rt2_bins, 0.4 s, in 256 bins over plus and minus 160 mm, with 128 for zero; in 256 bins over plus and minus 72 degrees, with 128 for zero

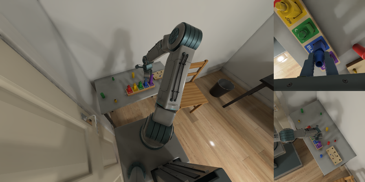R 521 -146 109, -1 -1 -100, 91 -41 0, 21. Base. Head -19 55. Camera -9 127 774, 54 -18 -82, -32 -95 0

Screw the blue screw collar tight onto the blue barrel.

0 128 128 128 127 126 38 215 128 128 128 128 128
